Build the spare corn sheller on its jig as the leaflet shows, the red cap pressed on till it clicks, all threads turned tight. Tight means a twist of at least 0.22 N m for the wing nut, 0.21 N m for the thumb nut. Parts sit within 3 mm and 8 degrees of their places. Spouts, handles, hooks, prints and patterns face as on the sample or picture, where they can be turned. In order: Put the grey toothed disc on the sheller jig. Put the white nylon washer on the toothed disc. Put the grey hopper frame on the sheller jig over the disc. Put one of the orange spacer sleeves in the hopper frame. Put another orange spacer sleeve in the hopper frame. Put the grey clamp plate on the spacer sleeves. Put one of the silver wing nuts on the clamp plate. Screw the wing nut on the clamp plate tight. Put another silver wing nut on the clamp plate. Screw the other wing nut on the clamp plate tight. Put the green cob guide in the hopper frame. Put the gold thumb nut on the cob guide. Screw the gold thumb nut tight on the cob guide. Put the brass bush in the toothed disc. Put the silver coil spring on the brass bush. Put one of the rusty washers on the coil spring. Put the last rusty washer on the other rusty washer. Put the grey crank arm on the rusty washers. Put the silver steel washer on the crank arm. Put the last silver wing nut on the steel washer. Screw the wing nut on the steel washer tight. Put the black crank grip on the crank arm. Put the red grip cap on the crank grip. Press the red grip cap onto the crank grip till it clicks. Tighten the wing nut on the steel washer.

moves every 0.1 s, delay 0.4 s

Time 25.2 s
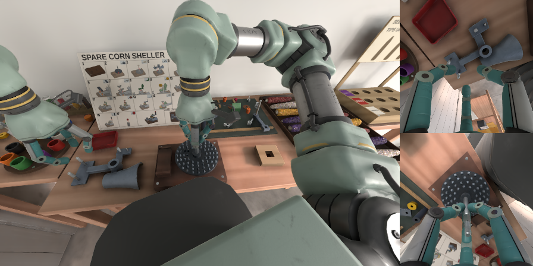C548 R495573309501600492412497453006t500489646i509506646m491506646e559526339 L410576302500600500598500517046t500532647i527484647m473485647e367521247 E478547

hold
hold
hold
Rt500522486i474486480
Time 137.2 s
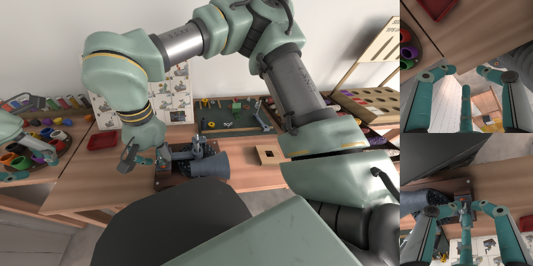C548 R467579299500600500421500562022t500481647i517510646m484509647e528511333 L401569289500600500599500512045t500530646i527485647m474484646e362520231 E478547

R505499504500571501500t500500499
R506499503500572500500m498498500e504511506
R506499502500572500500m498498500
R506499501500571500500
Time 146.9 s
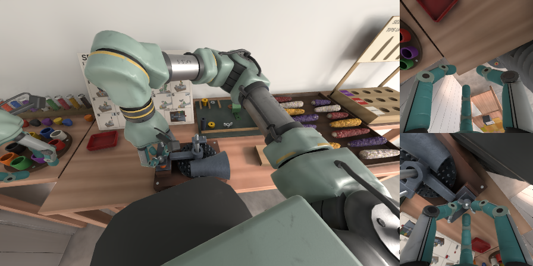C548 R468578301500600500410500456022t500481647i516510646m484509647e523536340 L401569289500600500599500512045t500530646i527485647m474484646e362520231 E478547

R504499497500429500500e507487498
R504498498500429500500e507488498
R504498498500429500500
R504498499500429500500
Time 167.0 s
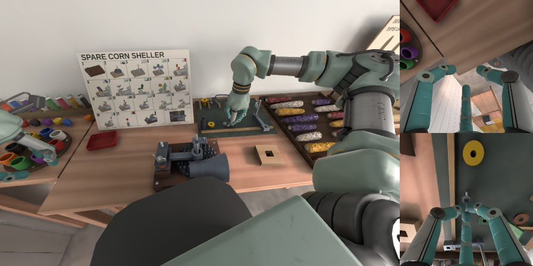C548 R533596356500600500535500594000t500492646i508505646m494503646e597533326 L401569289500600500599500512045t500530646i527485647m474484646e362520231 E478547

R442479465500463500500
R440480464500461500500
R440481464500461500500
R440481464500461500500
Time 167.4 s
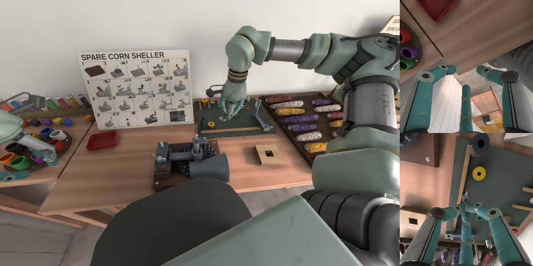C548 R526585353500600500521500598000t500492646i508505646m494503646e591526328 L401569289500600500599500512045t500530646i527485647m474484646e362520231 E478547

R441481464499462500500
R441481464499461500500
R441481465499462500500
R444482467500464501500
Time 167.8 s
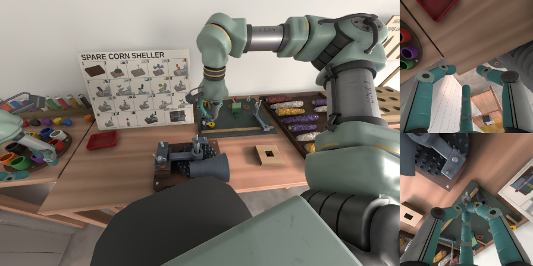C548 R505577340500600500473500596000t500492646i508505646m494503646e575519333 L401569289500600500599500512045t500530646i527485647m474484646e362520231 E478547

R450485470500467501500
R465493478500476501500
R479502486500485501500i492493494m506496496
R492506494
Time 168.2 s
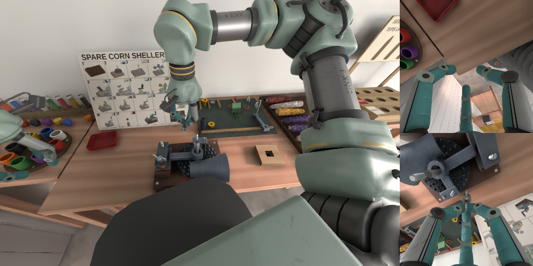C548 R485571328501600500434501575000t500492646i508505646m494503646e554512335 L401569289500600500599500512045t500530646i527485647m474484646e362520231 E478547

hold
hold
hold
R501499499500500500500
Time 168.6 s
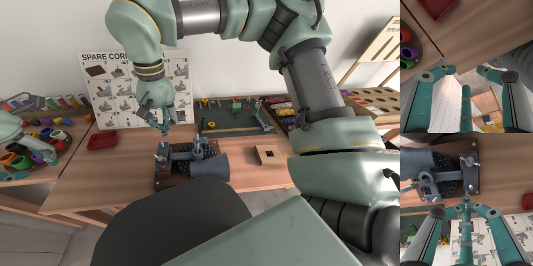C548 R471569320501600500414500550000t500492646i508504646m494503646e540509333 L401569289500600500599500512045t500530646i527485647m474484646e362520231 E478547

hold
hold
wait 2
R502499500
R503499500
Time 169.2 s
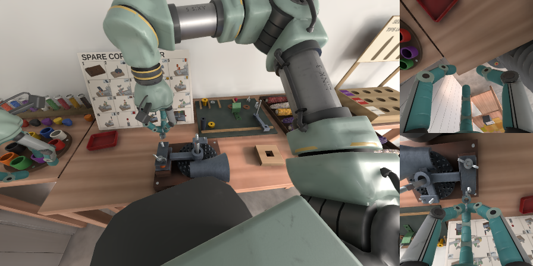C548 R470570320500600500413500549000t500491646i508504646m494503646e539510334 L401569289500600500599500512045t500530646i527485647m474484646e362520231 E478547

hold
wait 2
Rt501507496i492493495m505496497
hold
hold
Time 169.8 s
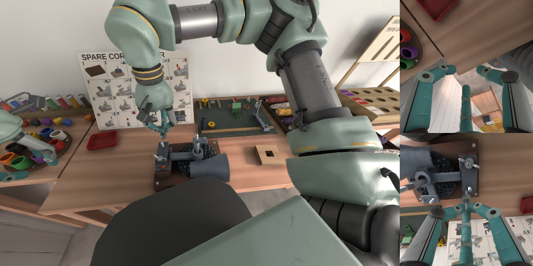C548 R470570320500600500413500549000t500491646i508504646m494503646e539510334 L401569289500600500599500512045t500530646i527485647m474484646e362520231 E478547

hold
hold
hold
R498502496
R495506493499500499500
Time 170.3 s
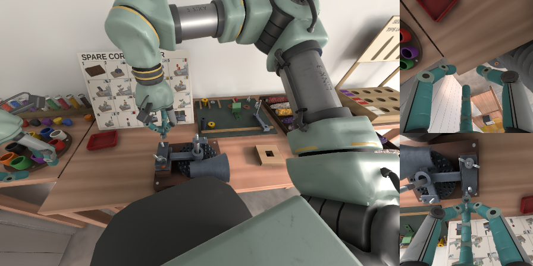C548 R470570320500600500413500549000t500491646i508504646m494503646e539510334 L401569289500600500599500512045t500530646i527485647m474484646e362520231 E478547

R494509493
R496510495
R499509498
R501509498
hold
R501503499
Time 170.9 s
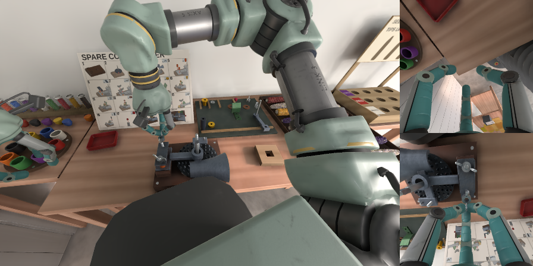C548 R468572318501600499413501549000t500491646i508504646m494503646e537511334 L401569289500600500599500512045t500530646i527485647m474484646e362520231 E478547

hold
hold
hold
R502502499
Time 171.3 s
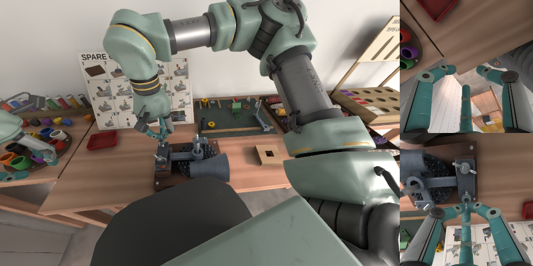C548 R468575318501600499413501549000t500491646i508504646m494503646e536513335 L401569289500600500599500512045t500530646i527485647m474484646e362520231 E478547

R502505499
R502506499m505497497
R501503500
hold
hold
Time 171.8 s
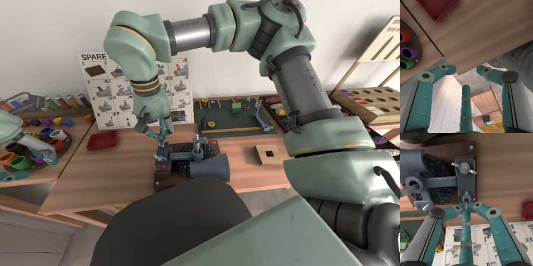C548 R468576318501600499413501549000t500491646i508504646m494503646e536513335 L401569289500600500599500512045t500530646i527485647m474484646e362520231 E478547

R504498499501513501500t501506497i493494496m504498498
R506498498501526501500t500502499i498498499m501499499
R507498496501538501500t500499500i501500500m499500500
R508498495500542500500t500498500i502501500m498501500
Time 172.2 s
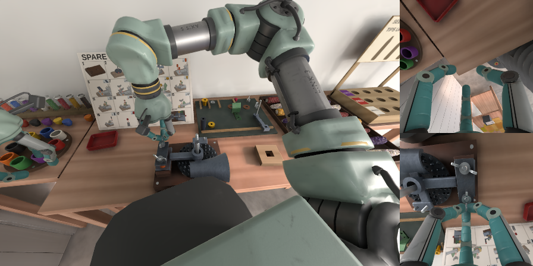C548 R468577318501600499413501549000t500491646i508504646m494503646e536514335 L401569289500600500599500512045t500530646i527485647m474484646e362520231 E478547

R507499493500546500500t500496500i502501499m497501500
R506499492500548500500t500495500i503501499m497501499
R503501491500549500500t500493500i506501499m492504500
R502501492500550500500t500494501i506501499m493504501
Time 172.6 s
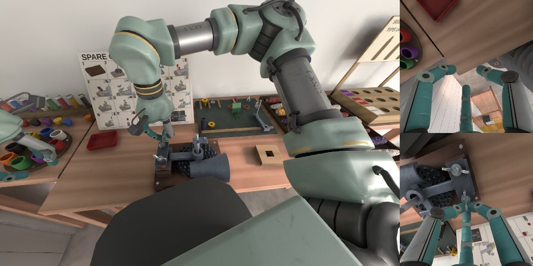C548 R469577317500600500430500572003t500491646i509506647m493504646e537514336 L401569289500600500599500512045t500530646i527485647m474484646e362520231 E478547

R501501493500555501500
R501500494500560501500
R501500494500565501500i499500500m499501500e497512505
R501500494500567500500t500499500m499501500e495513505
